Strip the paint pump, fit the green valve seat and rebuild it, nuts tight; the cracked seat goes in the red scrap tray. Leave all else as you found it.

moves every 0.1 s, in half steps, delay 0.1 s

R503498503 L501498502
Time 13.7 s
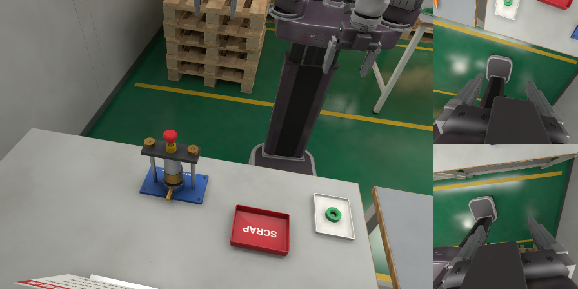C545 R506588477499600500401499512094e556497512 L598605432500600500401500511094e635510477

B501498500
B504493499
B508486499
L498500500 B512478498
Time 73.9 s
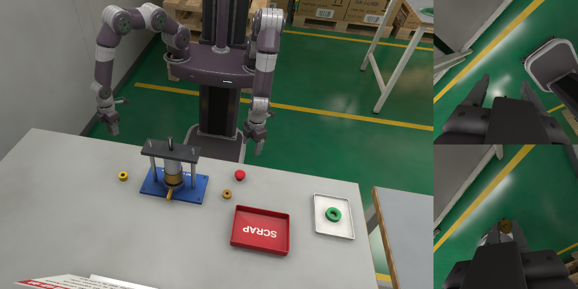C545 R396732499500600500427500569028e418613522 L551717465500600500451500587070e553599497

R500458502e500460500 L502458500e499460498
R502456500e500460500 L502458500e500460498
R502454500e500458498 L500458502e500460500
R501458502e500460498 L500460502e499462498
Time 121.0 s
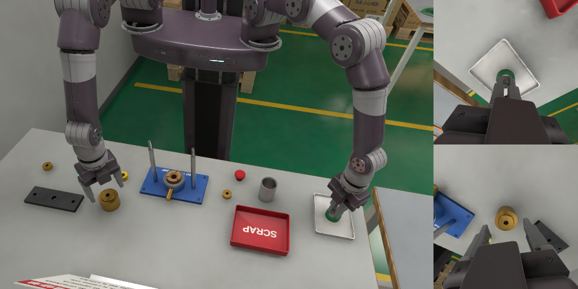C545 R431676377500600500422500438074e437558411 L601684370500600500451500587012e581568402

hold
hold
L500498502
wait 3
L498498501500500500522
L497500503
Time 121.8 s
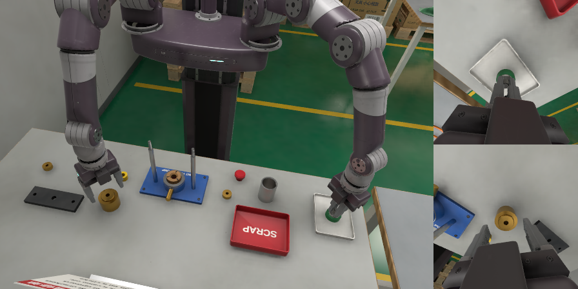C545 R431676377500600500422500438074e437558411 L601684370500600500451500587018e581568402

R498498501
hold
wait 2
L498492501
L497478503
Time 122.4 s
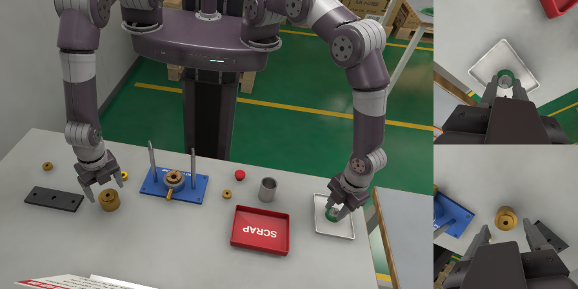C545 R431676377500600500422500438074e437558411 L601685370500600500451500587034e581568402

L484460504
L458442510
L435434515
L417438519
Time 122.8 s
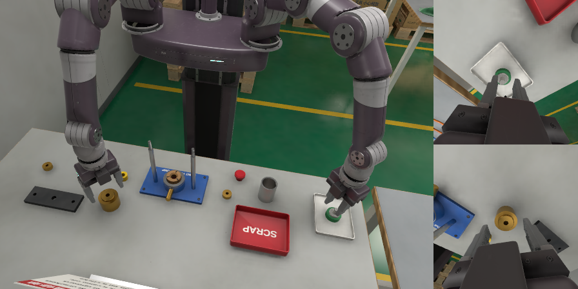C545 R431676377500600500422500438074e437558411 L597677371500600500451500587034e578559402

L408444521500500500523
L404450522
L402454521
L400456523
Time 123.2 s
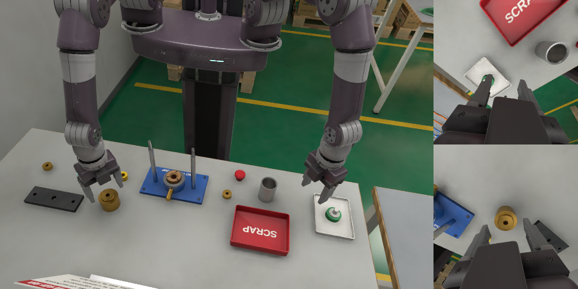C545 R431676377500600500422500438074e437558411 L575664375501600499451501587057e563541403

L400458523
L400460523
L400462523
L400462523
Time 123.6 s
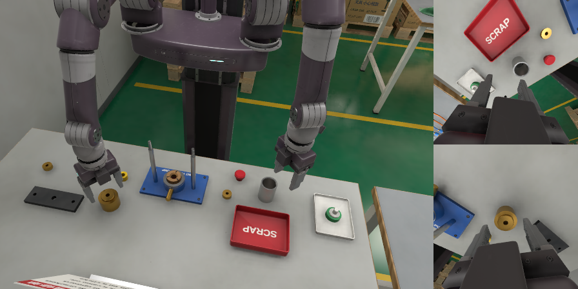C545 R431676377500600500422500438074e437558411 L554655379501600499451501587057e548532406

L398464522
L398466522
L398466522
L398468522
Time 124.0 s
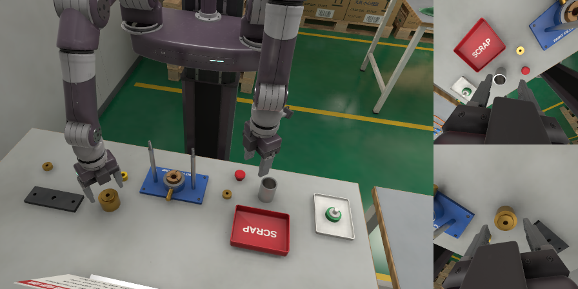C545 R431676377500600500422500438074e437558411 L532648383501600499451501587057e533525412

L398470522
L398472522
L396474522
L394478521
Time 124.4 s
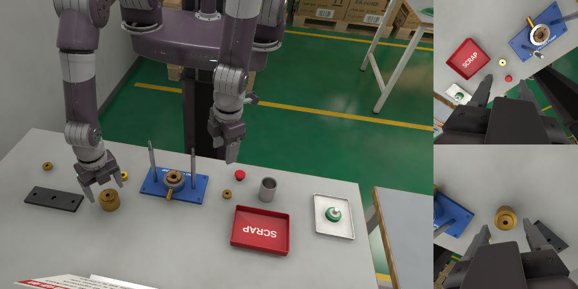C545 R431676377500600500422500438074e437558411 L513642387501600499451501587057e523522417

L396484522501500502500
L393494523
L402510521
L426536517
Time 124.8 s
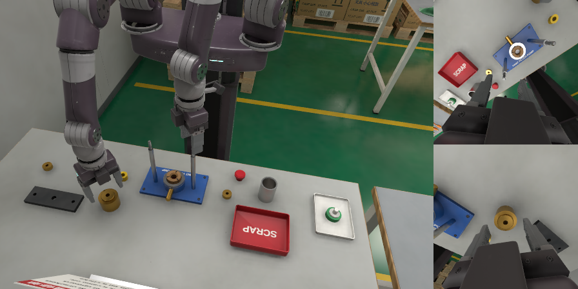C545 R431676377500600500422500438074e437558411 L488639392501600500451501587057e507524423

L452564513
L478588507
L496602501
L500606500
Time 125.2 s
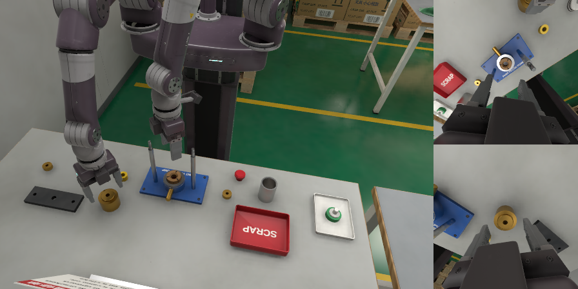C545 R431676377500600500422500438074e437558411 L479652394501600500451500587057e500533420

L501598502
L501580502
L502560500
L502542500
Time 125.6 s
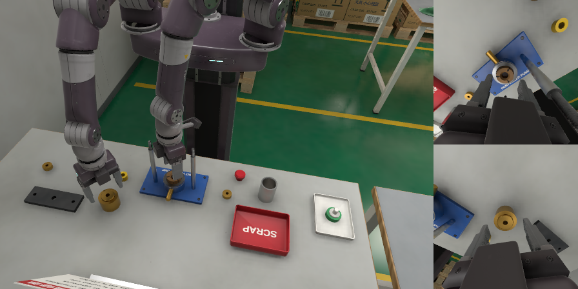C545 R431676377500600500422500438074e437558411 L479673394501600501451500587057e495550414

L501524502
L501510502
hold
hold
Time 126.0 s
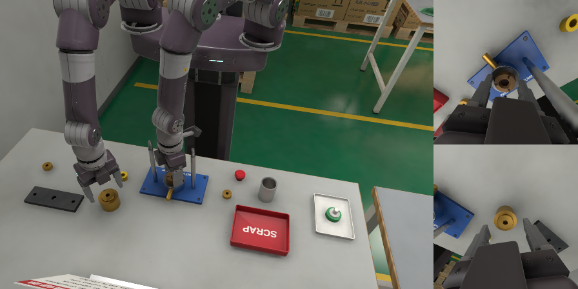C545 R431676377500600500422500438074e437558411 L479679394500600500451500587057e494556413

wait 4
L504498501
hold
hold
hold
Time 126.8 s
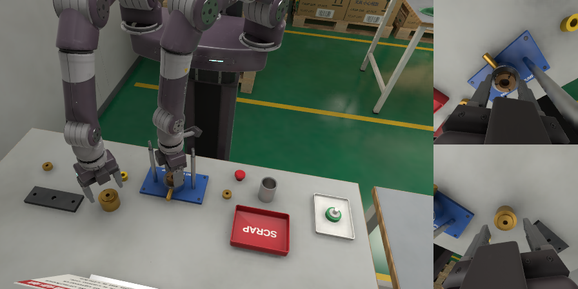C545 R431676377500600500422500438074e437558411 L479679394500600500451500587057e494556413

L502500500500500500460
L502500499500500500460
L502498500500500500460
L502496500500500500490
L502482500500500500490
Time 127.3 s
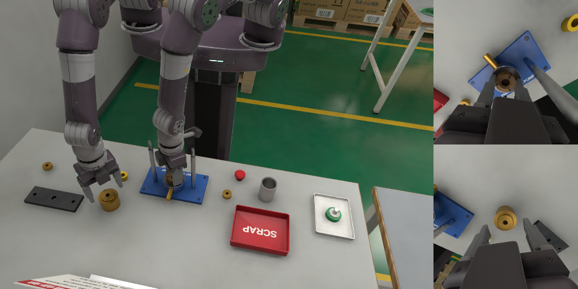C545 R431676377500600500422500438074e437558411 L479679393500600500451500587043e495556413

L503466497500500500490
L514450475
L525442449
L541454428
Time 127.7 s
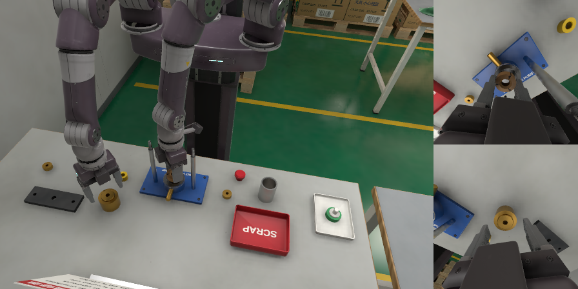C545 R431676377500600500422500438074e437558411 L481671389500600500451500587043e499549411

L556472417
L568488418
L576498424
L582504434
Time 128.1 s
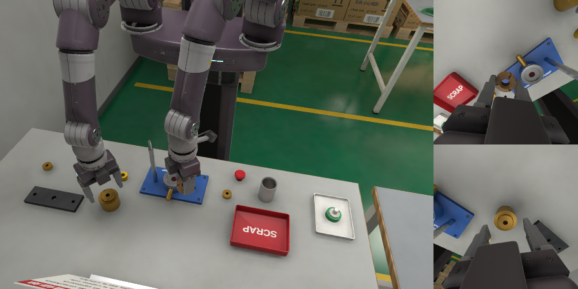C545 R431676377500600500422500438074e437558411 L491666374500600501451499587043e508548405

L591508442
L596510452
L600514463
L604518472
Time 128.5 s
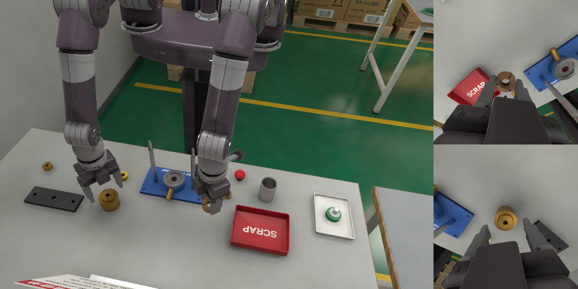C545 R431676377500600500422500438074e437558411 L510668361500600501451499587043e521552398

L605522483
L603526492
L595530501
L565530504
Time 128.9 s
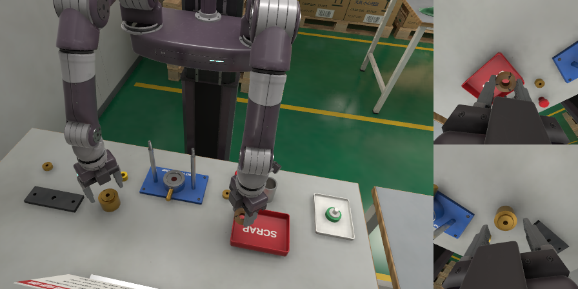C545 R431676377500600500422500438074e437558411 L535673356500600501451499587043e538557393

L534528504
L512518503
hold
hold
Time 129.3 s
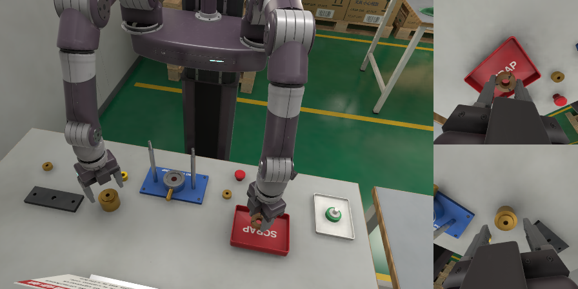C545 R431676377500600500422500438074e437558411 L542678356500600501451500587043e541561393

hold
hold
L502508509
L502520515
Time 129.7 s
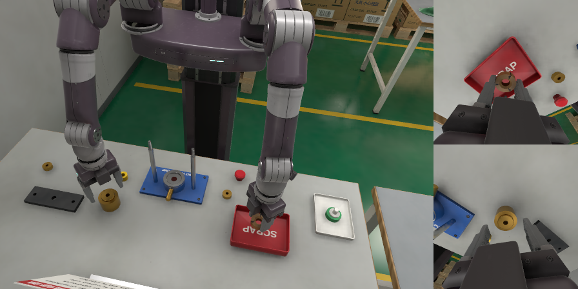C545 R431676377500600500422500438074e437558411 L542678357500600500451500587043e541561393

L501534511
L501542506498500501500
L500534502
L500520502
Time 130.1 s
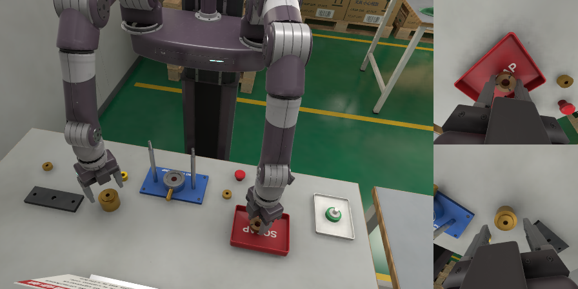C545 R431676377500600500422500438074e437558411 L542686358500600500451500587043e542567392

L500508502
hold
hold
hold
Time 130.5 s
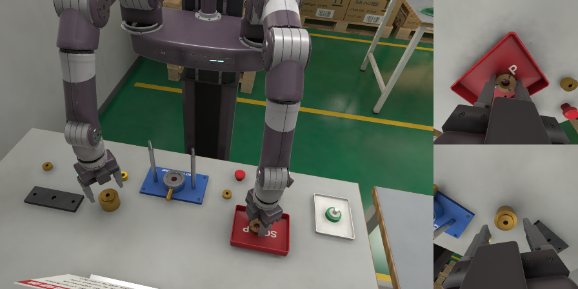C545 R431676377500600500422500438074e437558411 L542688358500600500451500587043e542569392

hold
L500500502500500500515
hold
hold
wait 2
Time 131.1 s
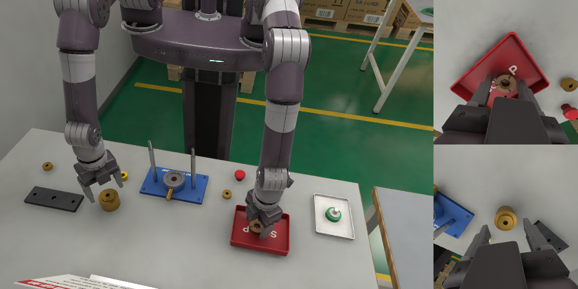C545 R431676377500600500422500438074e437558411 L542688358500600500451500587058e542570392

hold
L500488502
L501474502
L509452504
L521428507
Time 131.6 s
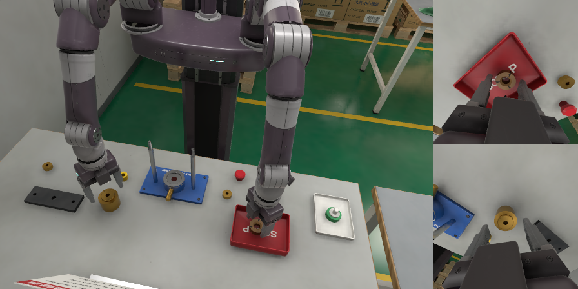C545 R431676377500600500422500438074e437558411 L543685358500600500451500587058e542567392

L543422511500500500503
L570434515
L588454520
L598474520
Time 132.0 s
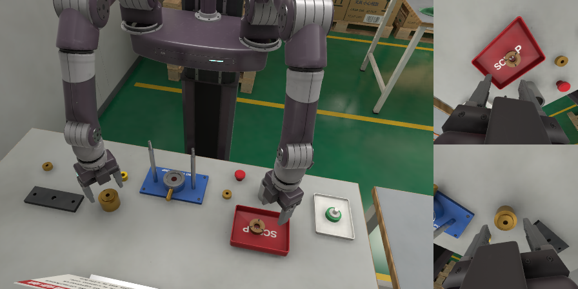C545 R431676377500600500422500438074e437558411 L554670360499600499451501587061e548553395

L604488521
L606498522
L603504523
L603510523
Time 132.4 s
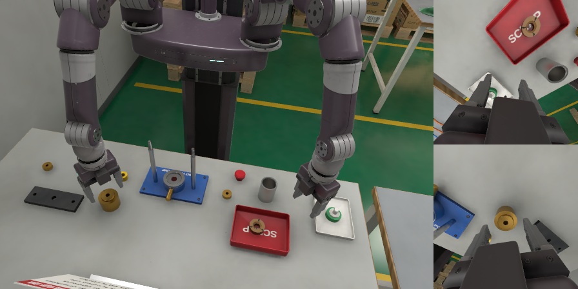C545 R431676377500600500422500438074e437558411 L576668365499600499451500587061e563551399

L602516521
L596524520
L574528516
L545530511
